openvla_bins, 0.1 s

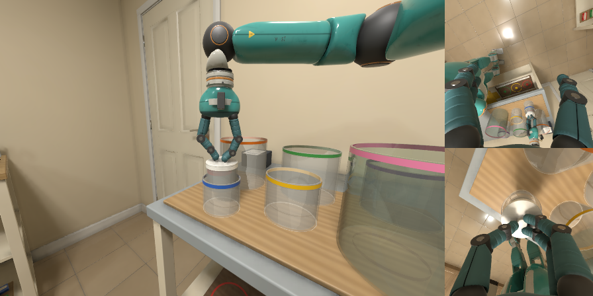R -7 15 350, -1 98 18, 100 0 8, 5, tips 0 -9 144, 12 15 146, -12 12 146. L -380 -182 -51, 0 98 18, -51 -16 85, 126, tips 0 75 145, 12 -74 147, -12 -74 147. Base. Head -35 10. Camera 1082, 0 -98 -18

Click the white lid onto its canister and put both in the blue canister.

128 137 130 128 128 128 0 128 128 128 128 128 128 128 128 128 128 128 128 128 128 128 255 128 128 128 128 128 128 128 128 128 128 128 128 128 128
